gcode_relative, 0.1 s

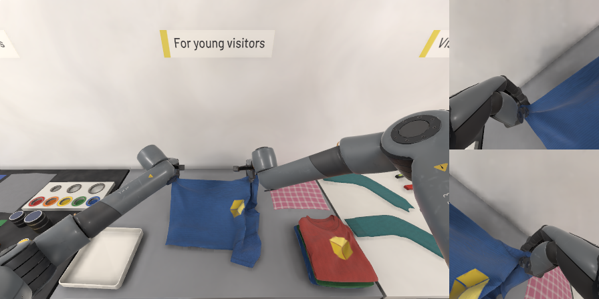R 694 -111 920, 1 -2 -100, 100 1 1, 0, tips 16 44 121, 24 57 124, 6 56 124, -13 51 121. L 696 213 922, 1 0 -100, -100 1 -1, 0, tips 16 -45 121, 24 -57 124, 6 -56 123, -13 -51 121. Base. Head 0 35. Camera 138 0 1466, 82 0 -58, 0 -100 0

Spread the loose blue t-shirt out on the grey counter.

T1 G91 G1 X8.3 Y0.3 Z-8.1 A0.0 B-0.3 C0.0 S0.3
T2 G91 G1 X8.6 Y0.0 Z-8.0 A0.0 B-0.4 C0.0 S0.0
